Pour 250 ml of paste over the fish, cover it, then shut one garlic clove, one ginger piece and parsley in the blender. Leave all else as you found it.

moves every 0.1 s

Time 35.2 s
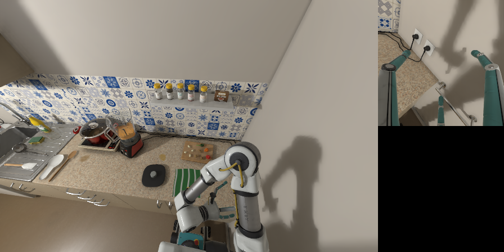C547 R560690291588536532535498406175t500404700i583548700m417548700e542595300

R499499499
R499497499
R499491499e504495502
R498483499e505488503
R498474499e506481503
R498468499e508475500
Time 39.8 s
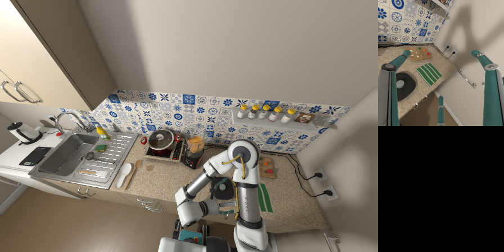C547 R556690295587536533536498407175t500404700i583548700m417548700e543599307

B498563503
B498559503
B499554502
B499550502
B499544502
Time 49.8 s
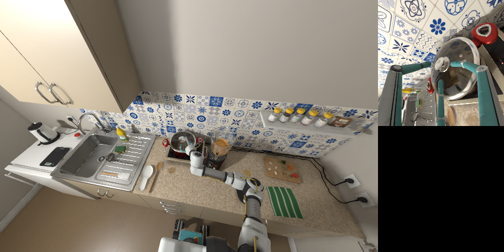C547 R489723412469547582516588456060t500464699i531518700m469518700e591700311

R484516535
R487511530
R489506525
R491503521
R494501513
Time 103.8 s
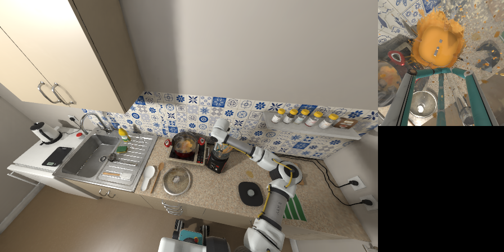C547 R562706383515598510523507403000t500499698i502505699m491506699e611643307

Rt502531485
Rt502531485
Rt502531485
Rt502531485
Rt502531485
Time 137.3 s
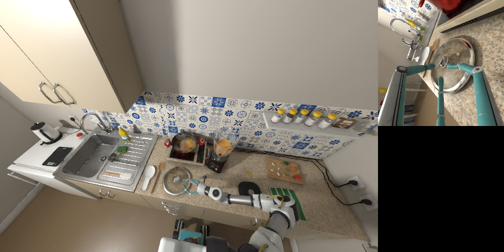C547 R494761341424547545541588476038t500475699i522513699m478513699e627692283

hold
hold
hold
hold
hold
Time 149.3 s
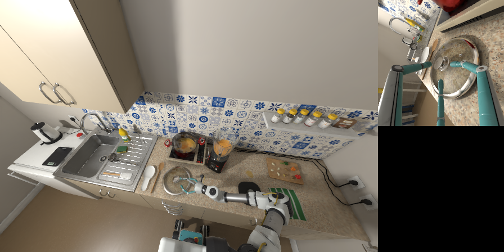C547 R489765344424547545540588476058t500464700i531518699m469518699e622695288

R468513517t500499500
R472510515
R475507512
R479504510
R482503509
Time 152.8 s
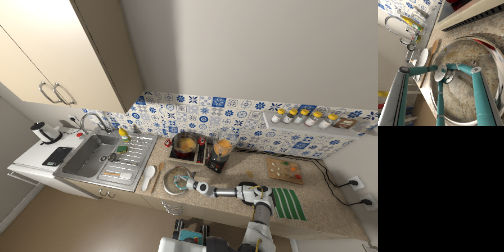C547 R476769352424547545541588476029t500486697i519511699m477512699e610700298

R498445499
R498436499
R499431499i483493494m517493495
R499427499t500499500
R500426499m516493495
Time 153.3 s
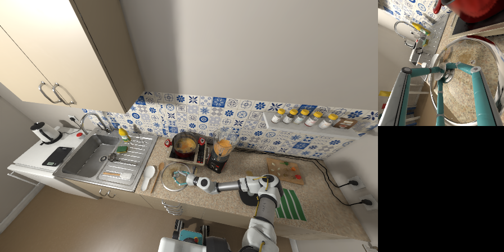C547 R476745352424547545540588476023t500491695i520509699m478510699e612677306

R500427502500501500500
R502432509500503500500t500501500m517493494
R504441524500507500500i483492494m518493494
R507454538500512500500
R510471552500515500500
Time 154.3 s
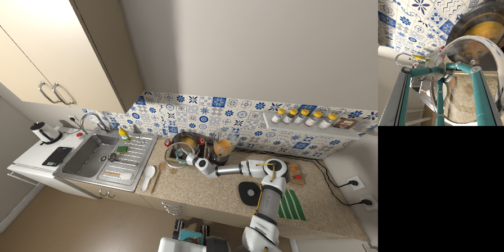C547 R484716385441547566531588465023t500491695i520509699m478509699e605647312

R512497564500520499500
R512497565501520499500
R512497565501520499500
R512499562501518500500i483493495
R510502554500516500500
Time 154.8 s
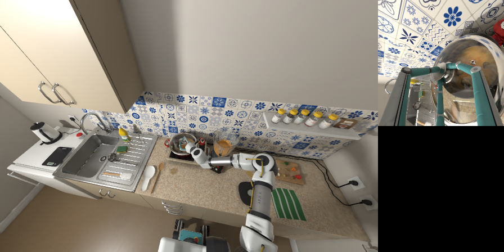C547 R491716413461547579521588458023t500491695i520509699m478509699e593646319

R508506541500512500500
R505510525501508500500i483494494m516493495
R502512511t500499500
R500509502501502500500i484494494m515494495e494508503
Ri484493495m516494495e498503501
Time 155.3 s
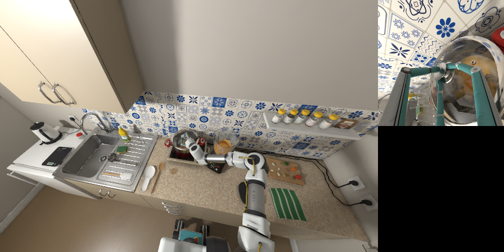C547 R494721424470547583516588456023t500491695i520509699m478509699e588650321

Rt500501500i483493495m517493495
R499499499i483492494
R499497498
hold
hold
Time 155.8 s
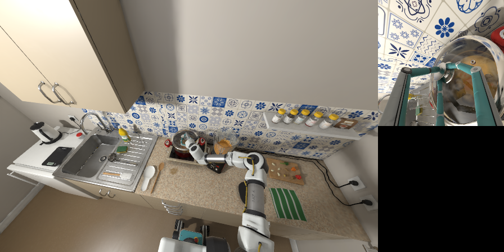C547 R494721424470547583515588456023t500491696i520509699m478509699e587650322

R499497498i483493495
hold
Rm516494495
Ri484494495
Rt500499500
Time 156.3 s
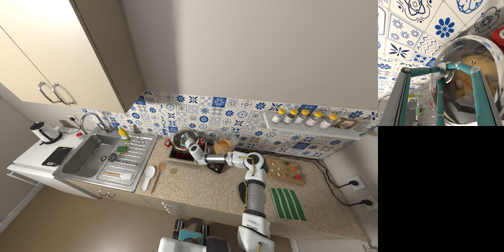C547 R494721424470547583515588456023t500491696i520509699m478509699e587650322

Ri485494495m515494495
Ri484494495m516494495
R499499499t500501500i484493494
Ri483493494m517493495
Rt500502500
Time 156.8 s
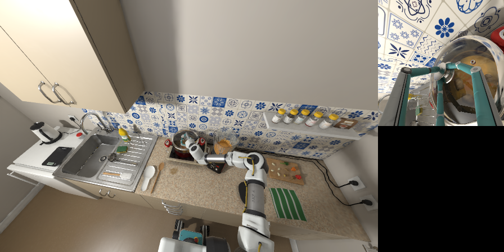C547 R494721424470547583515588456023t500491696i520509699m478509699e587650322

R498496498
Rt500500499
Rt500499500i485494495m515494495
R499497498t500498501i486495496m514495496
Rt500501500i484493494m517493495
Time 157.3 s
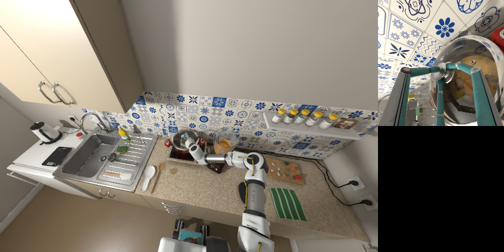C547 R494721424470547583515588456024t500490696i520509699m478509699e587650322

R499499499i483493494
hold
R499498498i484493495m516494495
hold
Rt500499500
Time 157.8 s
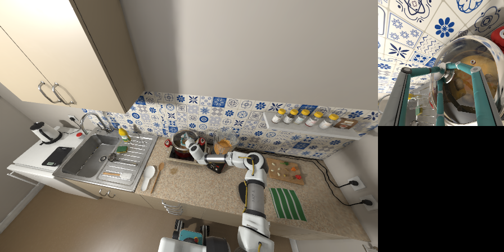C547 R494721424470547583515588456023t500491696i520509699m478510699e587650322

hold
hold
R498498499t500501500i483493494m517493495
Rt500502500
hold
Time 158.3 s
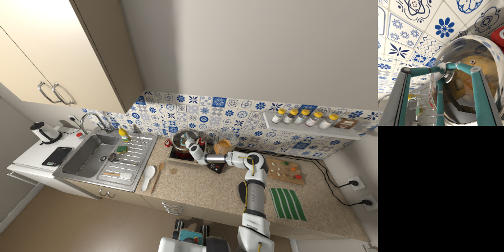C547 R494721424470547583515589456023t500491696i520509699m478509699e587650322

R499497498
Rt500499500i484494495m516494495
Rt500498500i486494495m515495495
Ri486495495m514495496
Rt500499500i485494495m515494495
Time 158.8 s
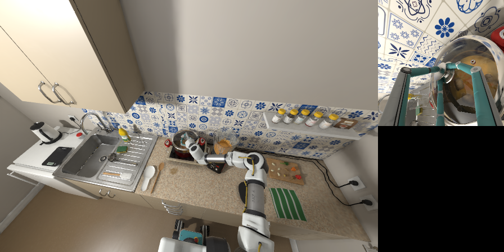C547 R494721424470547583515588456024t500490696i520509699m479510699e587650322

R499498499t500502499i483493494m517493494
Ri482492494
Rm517493495
R498498498
hold
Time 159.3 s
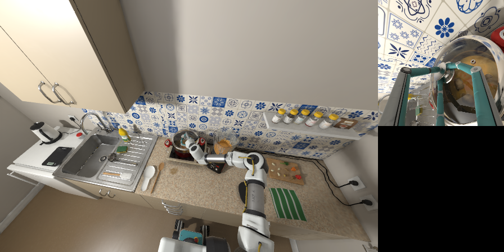C547 R494721425470547583515588456023t500491695i520509699m479510699e587650322

hold
hold
hold
hold
hold
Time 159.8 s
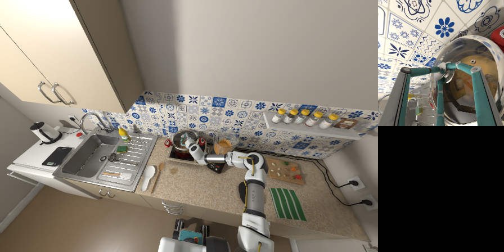C547 R494721424470547583515588456023t500491695i520509699m479510699e587650322

hold
hold
hold
hold
hold
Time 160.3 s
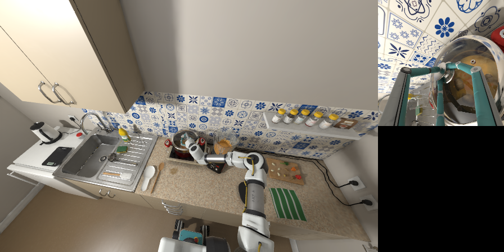C547 R494721424470547583515588456023t500491695i520509699m479510699e587650322

R498503496502500500500
R498508494504500500500
R498514493505500500500
R498514494
R498513495
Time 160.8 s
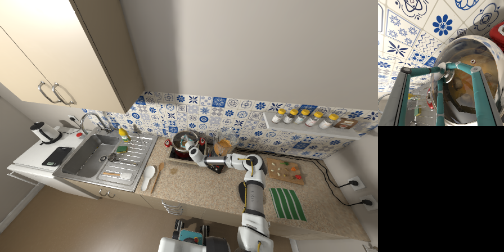C547 R494725423470543585515590460023t500491695i520509699m479510699e587656322

R498511497
R498508498
hold
Rt500501500
Ri483494495m518495495
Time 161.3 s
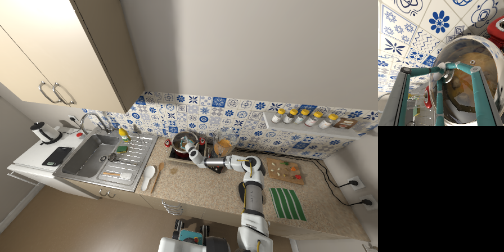C547 R493728423470542586515591460023t500491695i520508699m478508699e587659322

hold
hold
hold
hold
Rm518496495
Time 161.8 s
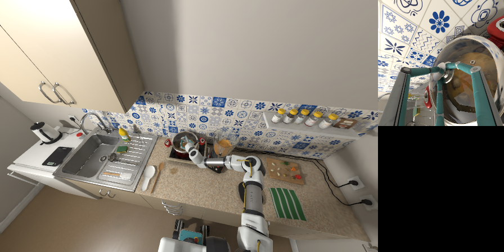C547 R493728423470542586515591460023t500491695i520508699m478508699e587659323

hold
hold
hold
hold
hold
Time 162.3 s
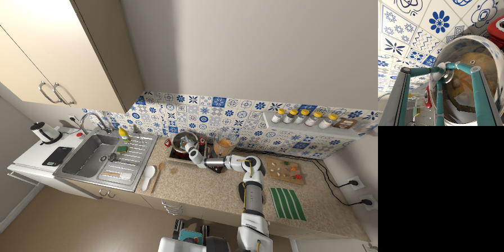C547 R493728423470542586515591460023t500491695i520508699m478508699e587659323

hold
hold
Ri484494495
Rm519497495
hold
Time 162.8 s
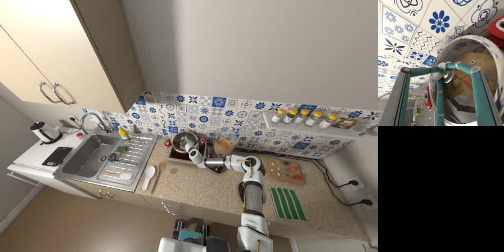C547 R493728423470542586515591460023t500491695i520508699m478508699e587659323

Rt500502500
hold
hold
Rt500502499
hold
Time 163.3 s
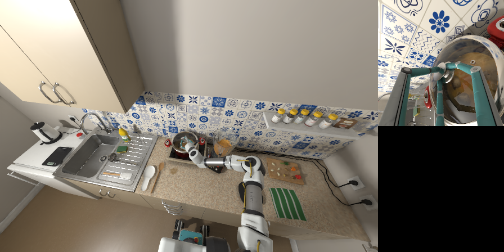C547 R493728423470542586515591460023t500491696i520508699m479508699e587659323

hold
hold
hold
hold
hold
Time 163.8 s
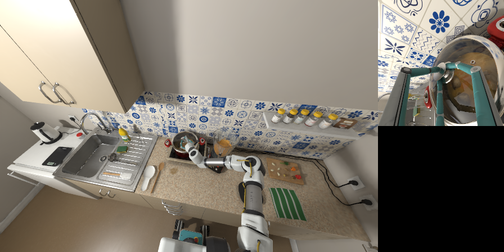C547 R493728423470542586515591460023t500491695i520508699m479508699e587659323

hold
Rm519498495
hold
hold
hold
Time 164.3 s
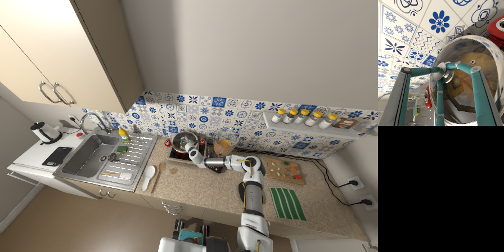C547 R493728423470542586515591460023t500491695i520508699m479508699e587659323

hold
hold
hold
hold
hold
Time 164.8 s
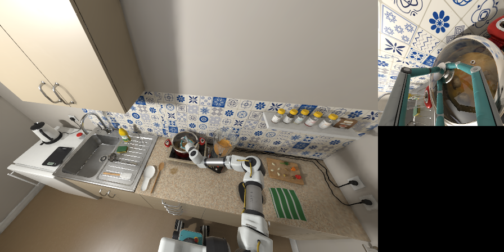C547 R493728423470542586515591460023t500491695i520508699m479508699e587659323

hold
hold
hold
hold
Rm519499495
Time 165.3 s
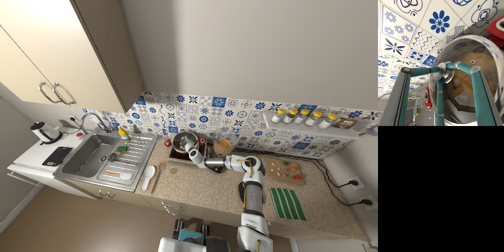C547 R493728423470542586515591460023t500491695i520508699m479508699e587659323

hold
hold
hold
hold
hold
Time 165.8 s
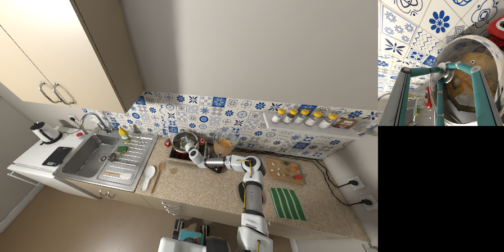C547 R493728423470542586515591460023t500491695i520508699m479509699e587659323

Rm520499495
hold
hold
hold
Ri483493495
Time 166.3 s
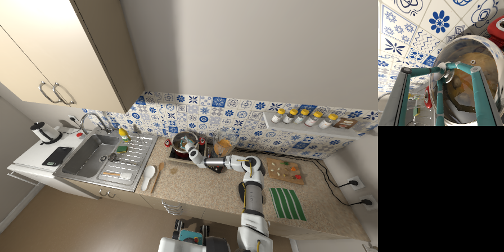C547 R493728423470542586515591460023t500491695i520508699m479509699e587659323

hold
hold
Rt500502499
hold
hold
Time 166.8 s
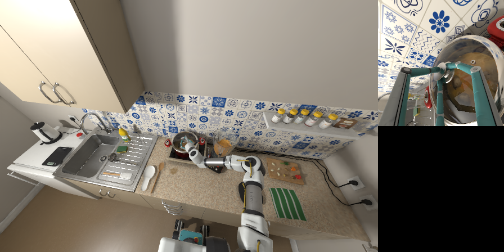C547 R493728423470542586515591460022t500491695i520508699m479509699e587659323

Rm520500495
hold
hold
hold
hold
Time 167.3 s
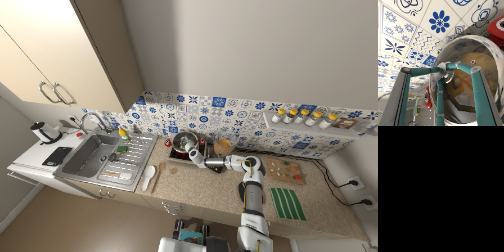C547 R493728423470542586515591460022t500491695i520508699m479509699e587659323

hold
hold
hold
hold
hold
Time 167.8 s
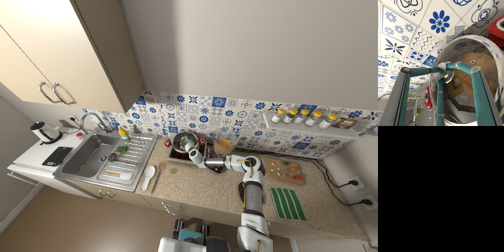C547 R493728423470542586515591460022t500491695i520508699m479509699e587659323

hold
hold
hold
hold
hold
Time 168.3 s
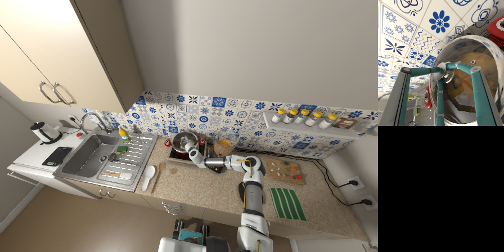C547 R493728423470542586515591460022t500491695i520508699m479509699e587659323

hold
hold
hold
hold
hold
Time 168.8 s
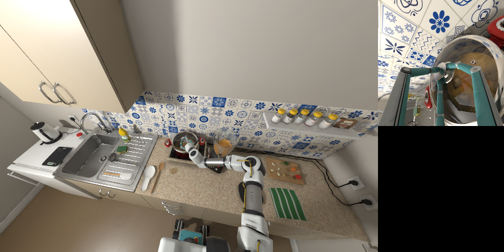C547 R493728423470542586515591460022t500491695i520508699m479509699e587659323

hold
hold
hold
hold
hold
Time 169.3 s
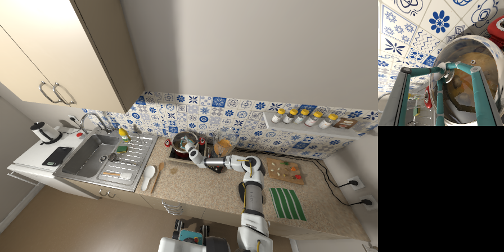C547 R493728423470542586515591460022t500491695i520508699m479509699e587659323

Rt500501500m520501495
hold
hold
hold
hold
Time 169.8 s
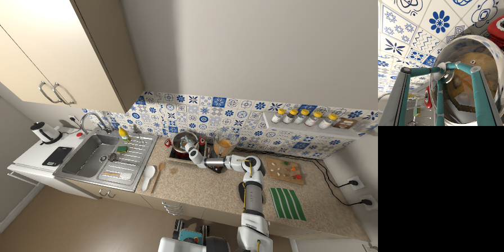C547 R493728423470542586515591460023t500491695i520508699m479509699e587659323

hold
hold
hold
hold
hold
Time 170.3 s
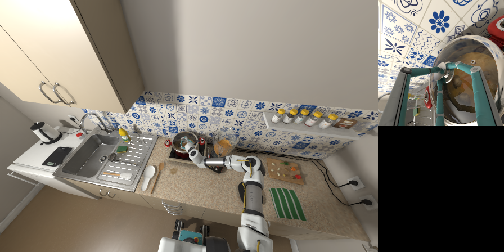C547 R493728423470542586515591460023t500491695i520508699m479509699e587659323

hold
hold
hold
hold
hold
